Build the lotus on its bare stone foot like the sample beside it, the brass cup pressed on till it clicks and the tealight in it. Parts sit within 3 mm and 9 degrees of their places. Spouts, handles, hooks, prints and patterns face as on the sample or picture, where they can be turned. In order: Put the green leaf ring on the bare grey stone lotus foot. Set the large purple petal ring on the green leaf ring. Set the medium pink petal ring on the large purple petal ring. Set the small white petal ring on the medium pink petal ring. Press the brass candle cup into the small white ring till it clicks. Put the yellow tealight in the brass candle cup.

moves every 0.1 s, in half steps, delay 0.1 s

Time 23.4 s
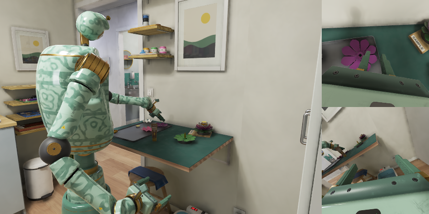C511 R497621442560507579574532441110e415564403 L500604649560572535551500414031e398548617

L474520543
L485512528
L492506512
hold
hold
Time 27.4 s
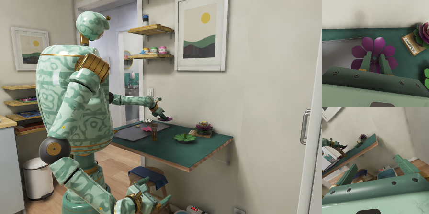C511 R498621442560507579574532441110e415564403 L511597632559571538553501415024e407553610

L545482409500498500500
L544486408e550524448
L544490408500498500500
L544494408
L544496408500498500500
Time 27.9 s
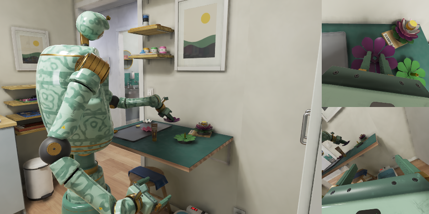C511 R497621442560507579574532441110e415564403 L523592607559571539555501416024e421558597

L544500408
L544502408
L542504411500498500500
L537510418
L530518432
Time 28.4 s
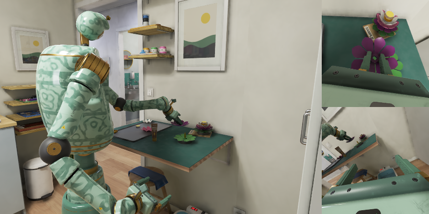C511 R498622442560507579574532441110e415564403 L536593580558571541556501417024e435557580

L523526449
L514526469
L507522484
L502512495
hold
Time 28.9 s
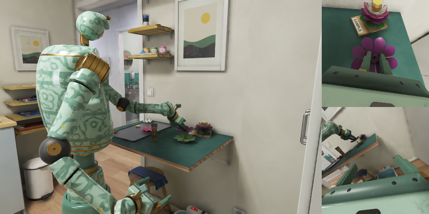C511 R498622442560507579574532441110e415564403 L540599572558571540556501417024e439556573

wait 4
L497500501
hold
hold
hold
L504502500
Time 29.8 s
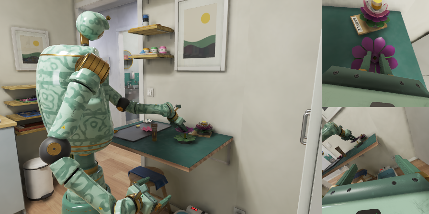C511 R498621442560507579574532441110e415564403 L539599572558571540556501417024e439556573

L508506497
L506508496
L501510498
L499510502
L497512501
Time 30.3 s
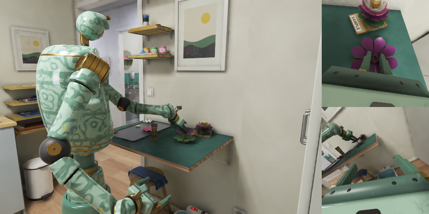C511 R497621442560507579574532441110e415564403 L541602572558570540556501417024e440556572

hold
hold
hold
L497504501
L498496499500498500500
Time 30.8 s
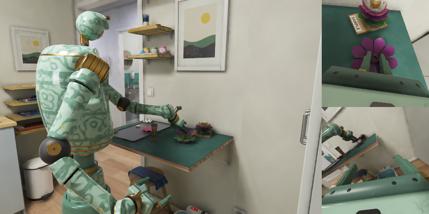C511 R497622442560507579574532441110e415564403 L540602572558571540556501417024e440556572

hold
L500496500
L499504502
L499508502
L498506499
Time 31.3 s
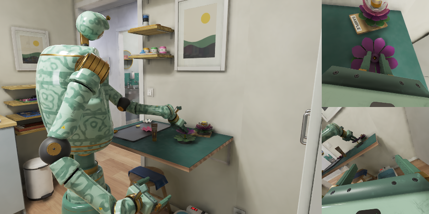C511 R498621442560507579574532441110e415564403 L541602572558570541557501418024e440556572

L498502499
hold
hold
L500510500
L500522500
L500526500
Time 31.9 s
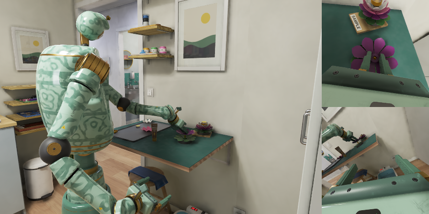C511 R497621442560507579574532441110e415564403 L541604572558570541557501418024e440556571

L498524499
L498514499
L498506499500500500510
L498502499500500500506
hold
